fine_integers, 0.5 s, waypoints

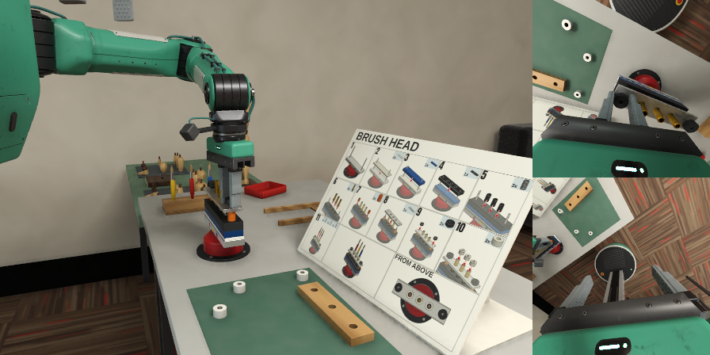R 396 -153 453, 0 0 -100, 0 -100 0, 110. L 472 213 140, 0 -1 -100, -58 81 0, 26. Base. Camera 574 -592 381, -4 97 -24, 100 4 -1
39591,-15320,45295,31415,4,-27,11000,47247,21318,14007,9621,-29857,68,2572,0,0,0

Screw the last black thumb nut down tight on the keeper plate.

39585,-15241,45309,31406,1,-32,11000,47312,21510,14014,-7693,-30511,19,4,10,-11,0
